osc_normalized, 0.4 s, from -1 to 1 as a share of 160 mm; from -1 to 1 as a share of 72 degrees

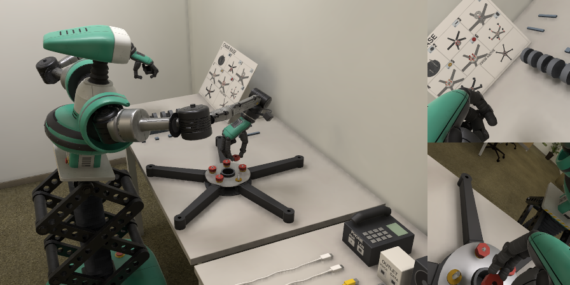R 484 -275 117, 0 -2 -100, -100 1 0, 21, tips 15 26 124, 24 62 125, 7 63 125, -10 43 55, -22 42 51. L 356 462 182, 1 1 -100, -97 26 -1, 21, tips 17 -22 107, 17 -72 108, 7 -44 75, -9 -40 66, -22 -39 60. Base. Camera -115 -1652 954, 31 83 -46, 93 -37 -3

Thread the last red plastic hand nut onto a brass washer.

[-0.035, -0.226, -0.035, -0.001, 0.002, 0.233, 0.86, 0.000, 0.000, 0.000, 0.000, 0.000, 0.000, 0.000, 0.000, 0.000, 0.000, 0.000, 0.000, 0.000, 0.000, 0.000, 0.000, 0.000, 0.000, 0.000, 0.000, 0.000, 0.56, 0.000, 0.000, 0.000, 0.000, 0.000, 0.000, 0.000, 0.000, 0.000, 0.000, 0.000, 0.000, 0.000, 0.000, 0.000, 0.000, 0.000, 0.000]
